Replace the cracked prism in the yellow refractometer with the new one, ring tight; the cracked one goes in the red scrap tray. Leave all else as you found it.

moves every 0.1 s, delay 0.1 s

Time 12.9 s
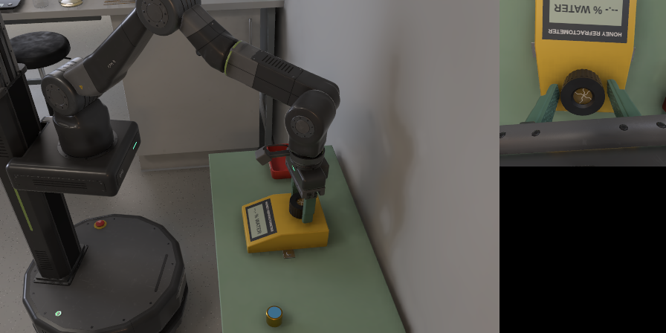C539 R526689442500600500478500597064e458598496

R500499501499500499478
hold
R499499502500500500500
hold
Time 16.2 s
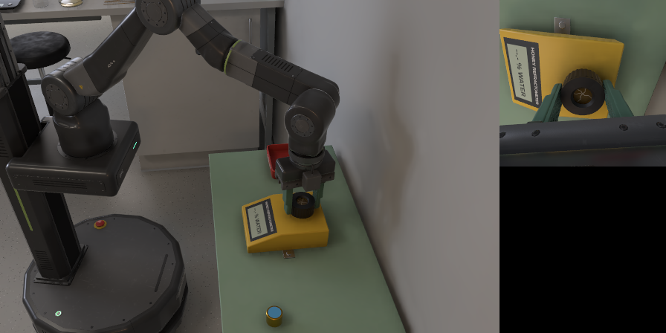C539 R526689442500600500594500534053e458597496

hold
hold
R499500501500500500511
hold
hold
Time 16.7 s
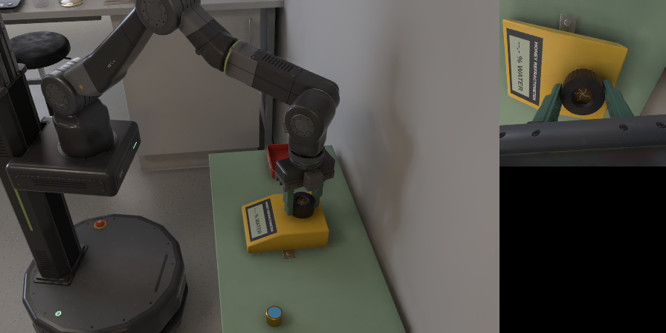C539 R526689442500600500592500539053e458597496

hold
R499498501500504500500
R499498501500515500500
R500499501500529500500
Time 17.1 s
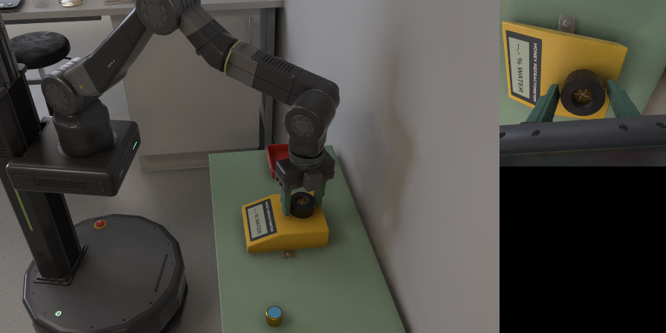C539 R526689442500600500594500535064e458598496

R500499501500544500500
R499499501500554500500
R499499501500559500500
R499499501500560500500
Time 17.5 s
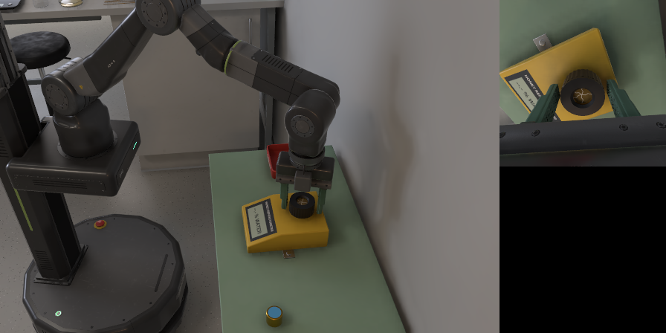C539 R526689442500600500595500469064e458598496

R499499501500560500500
R499499501500560500500
R499499501500560501500
R499499501500560501500
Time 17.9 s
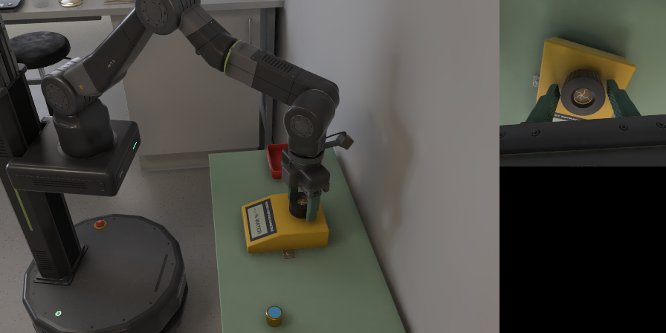C539 R526689442500600500536500407064e458597496

R499499501499559500500
R499499501499559500500
R499498501500560500500
R500499501500560500500
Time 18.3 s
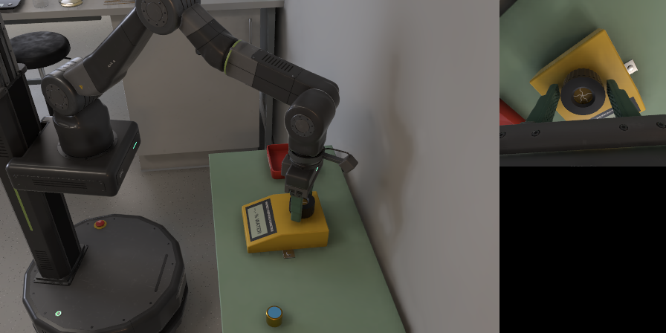C539 R526689442500600500451500413064e458597496

R499499501500560500500
R499499501500560500500
R499499500500560500500
R499499501500560500500
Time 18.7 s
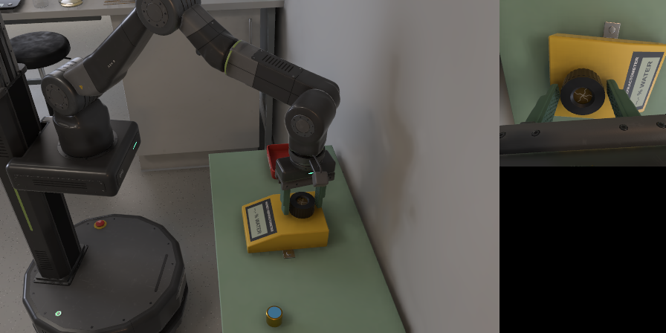C539 R526689442500600500402500482064e458598496

R499499501500560500500
R499499501499559500500
R500499501499559500500
R500499501500557500500
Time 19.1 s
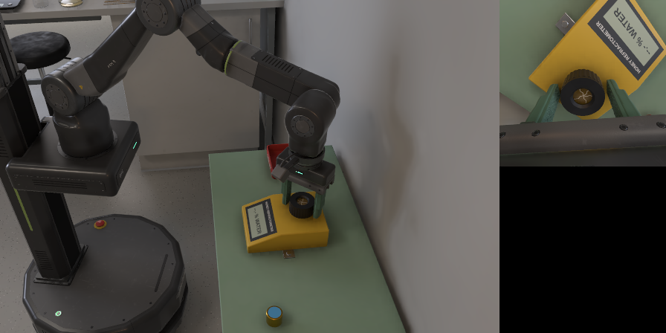C539 R526689442500600500423500564064e458598496

R499499501500548500500
R499499501500535500500
R499499501499519500500
hold
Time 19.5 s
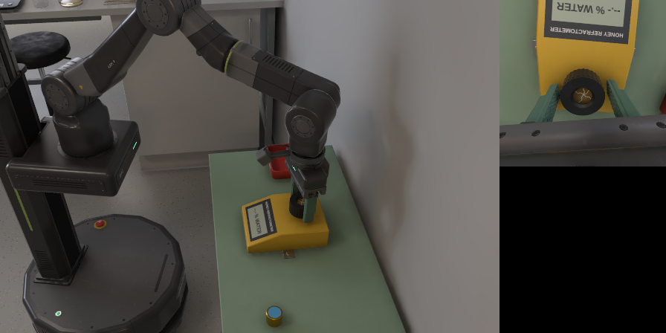C539 R526689442500600500476500597064e458598496

hold
R499499501500500499478
hold
hold
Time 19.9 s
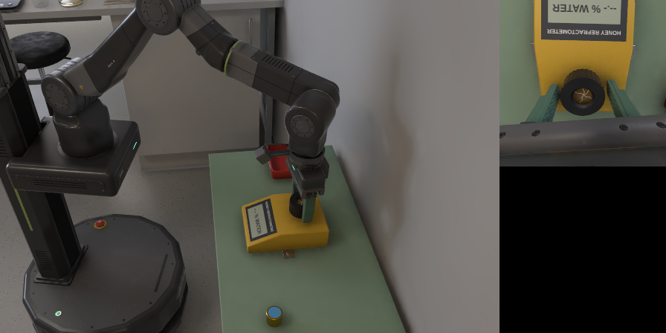C539 R526689442500600500478500598064e458598496

hold
hold
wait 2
R500499501500491500500
R500499501500478500500
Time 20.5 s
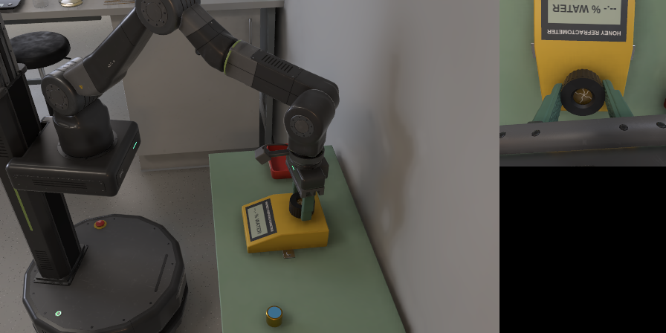C539 R526689442500600500477500597052e458598496

R500498501500463500500
R499498501500450500500
R499498501500443500500
R499498501500440500500
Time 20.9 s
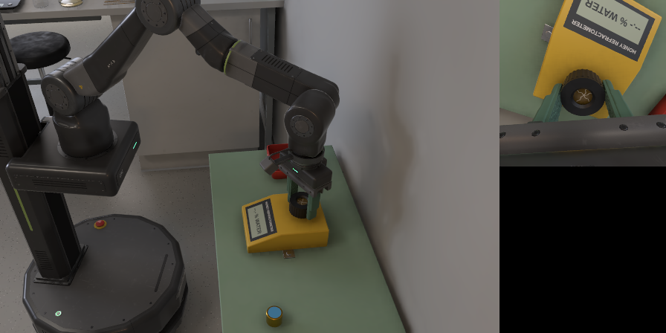C539 R526689442500600500434500575052e458598496

R499498501500440500500
R499498501500440500500
R499498501500440500500
R499498501500440500500
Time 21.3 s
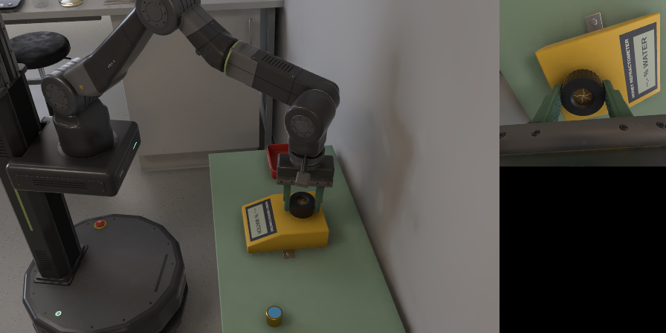C539 R526689442500600500400500497052e458598496

R499498501500440500500
R499498501500440500500
R499498501500440500500
R499498501500440500500
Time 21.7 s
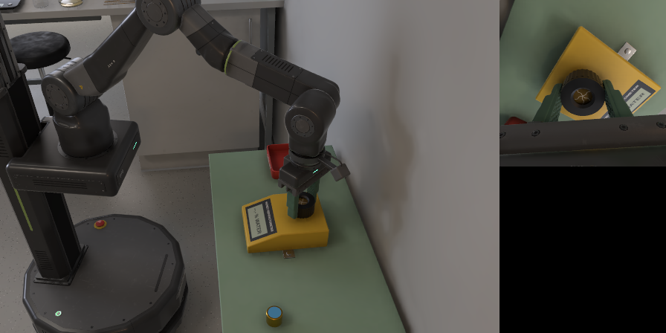C539 R526689442500600500439500421052e458598496

R499498501500440500500
R499498501500441500500
R499498501500441500500
R499498501500440500500
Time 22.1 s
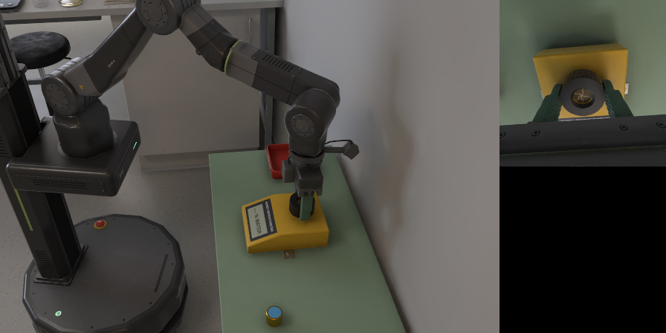C539 R526689442500600500522500402052e458598496

R499498501500440500500
R499498501500440500500
R499498501500440500500
R499498501500440500500
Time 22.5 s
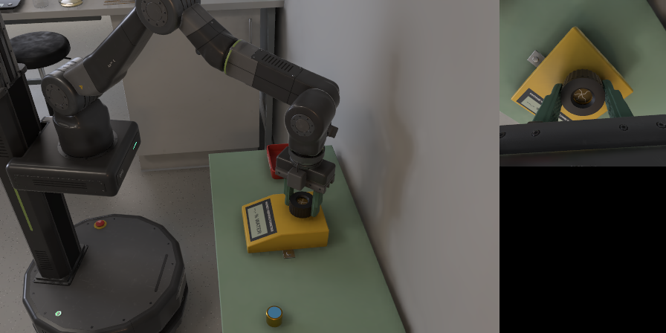C539 R526689442500600500589500455052e458597496

R499498501500447500500
R499498501500458500500
R499498501500473500500
R499498501500488500500
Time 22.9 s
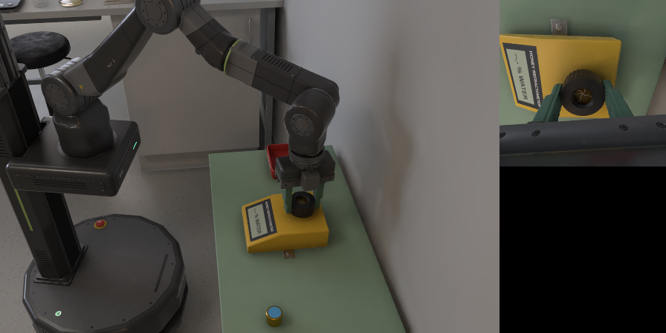C539 R526689442500600500596500529052e458597496

hold
hold
R499498501500500500512
hold
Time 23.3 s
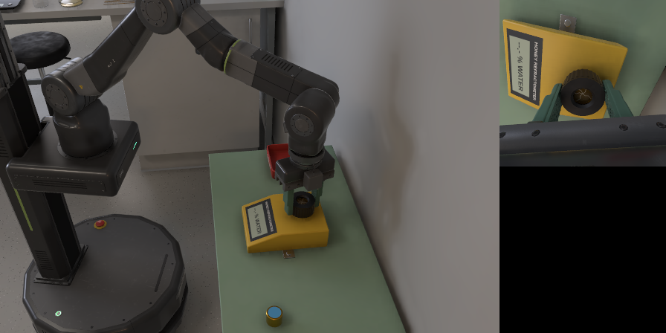C539 R526689442500600500592500539052e458597496

hold
hold
R499499501500503500500
R499499501500515500500
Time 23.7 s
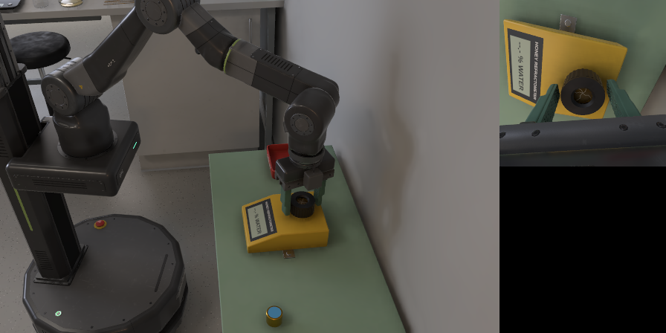C539 R526688442500600500592500539064e457597496

R499499501500529500500
R500499501500544500500
R500499501500555500500
R499499501500559500500
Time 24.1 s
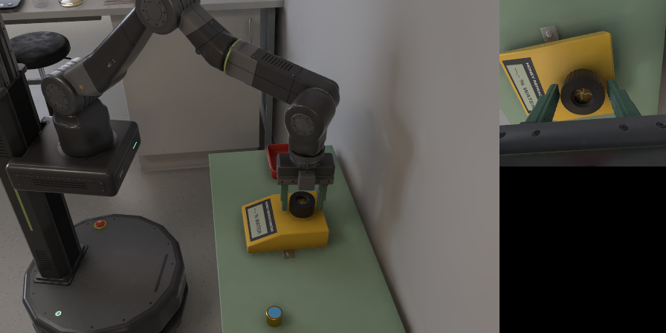C539 R526688442500600500599500490064e458597496

R499499501500559500500
R499499501500560500500
R499499501500560500500
R499499501500560500500
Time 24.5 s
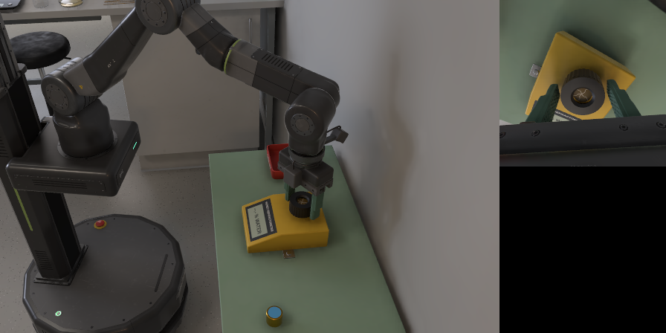C539 R526688442500600500555500417064e458597496

R499499501500560500500
R499499501500560500500
R499499501500560500500
R499499501500559500500
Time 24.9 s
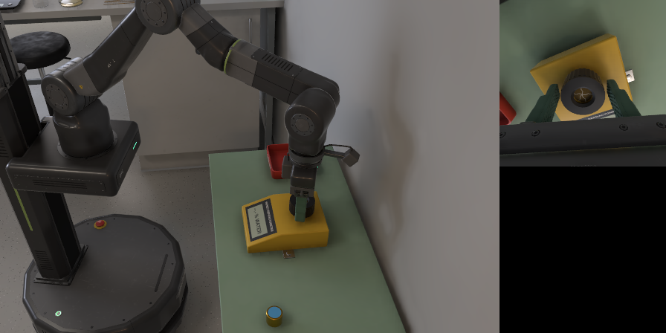C539 R526688442500600500471500404064e458597496

R499499501500559500500
R499499501500560500500
R500499501500560500500
R500499501500560500500
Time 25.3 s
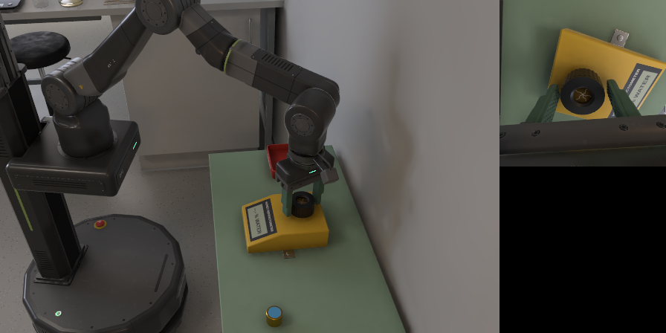C539 R526688442500600500408500461064e458597496

R499499501500560500500
R499499501500560500500
R499499501500560500500
R499499501500560500500
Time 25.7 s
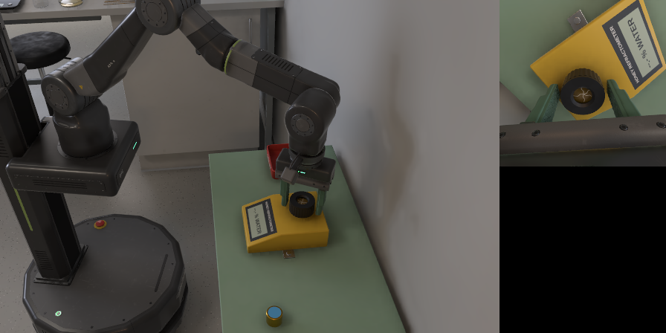C539 R526688442500600500411500547064e458598496

R499499501499557500500
R499499500499547500500
R499499501500535500500
R499499501500519500500
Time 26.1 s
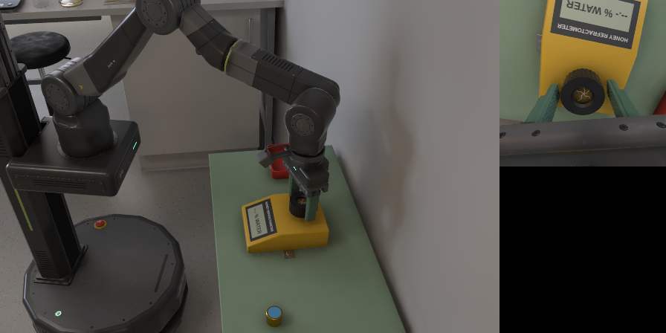C539 R526688442500600500473500596064e458598496

hold
hold
R499499501500500500478
hold
hold
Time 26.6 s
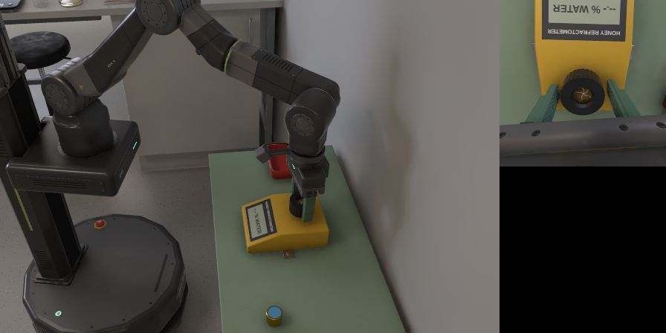C539 R526688442500600500478500598064e458598496

hold
hold
R499499501500491500500
R499499501500478500500
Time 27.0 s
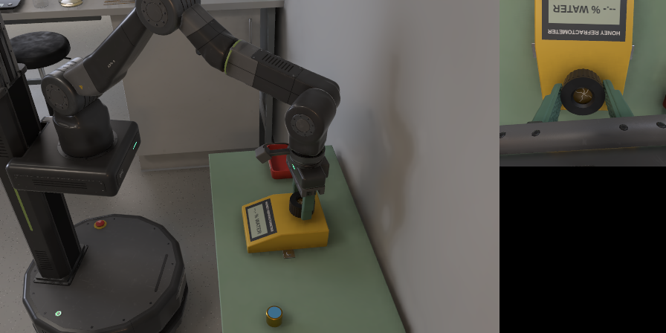C539 R526688442500600500478500598053e458598496

R500499501500463499500
R500498501500450499500
R500498501500443500500
R499498501500441500500
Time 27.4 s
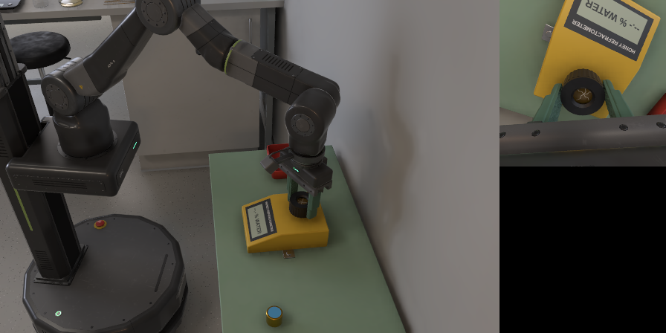C539 R526688442500600500434500575053e458598496

R499498501500440499500
R499498501500440500500
R499498501501440500500
R499498501501440500500
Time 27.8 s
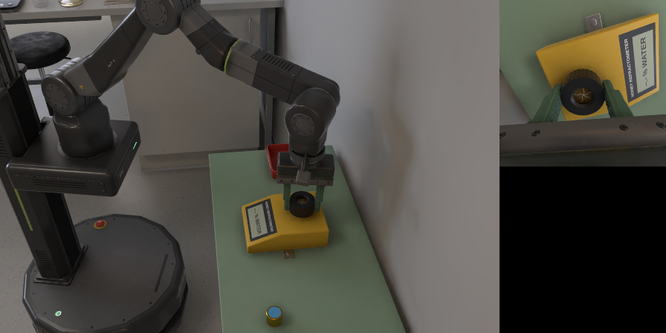C539 R526688442500600499400500497053e458597496

R499497501500440500500
R499497501500440500500
R499497501501440500500
R499497501500440500500
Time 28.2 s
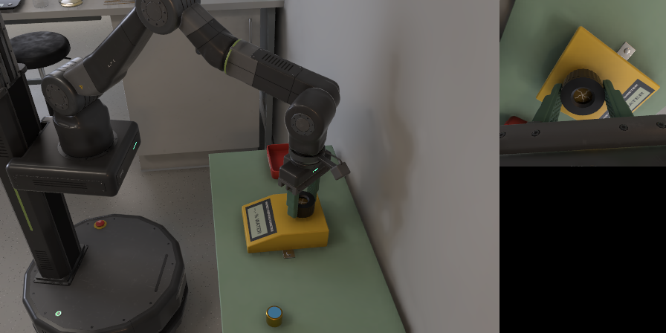C539 R526688442500600500439500421053e458597496

R499497501500441500500
R499497501501441500500
R499497501500440500500
R499497501500440500500
